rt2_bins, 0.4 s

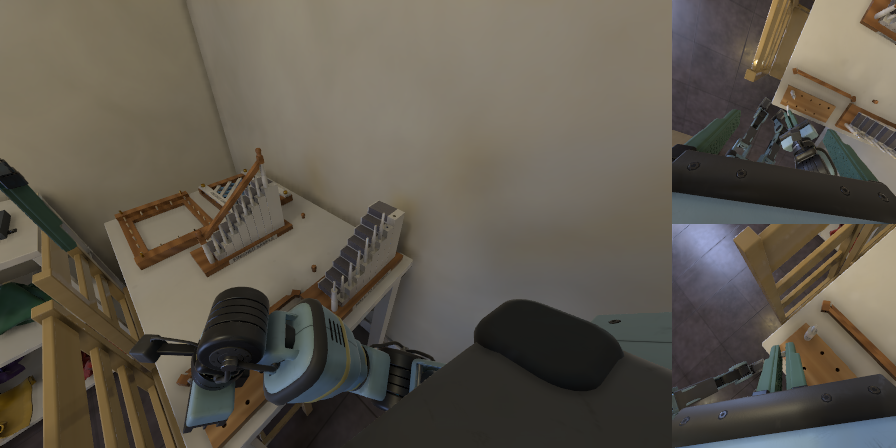R 373 96 166, 12 49 -86, 98 -21 1, 7. L 440 175 451, 0 0 -100, 47 -88 0, 110. Base. Head -29 38. Camera 175 -42 606, 69 -39 -62, -49 -87 0

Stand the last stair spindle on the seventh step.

0 121 110 195 128 127 221 255 128 128 128 128 128 128 0 128 128 128 128 128
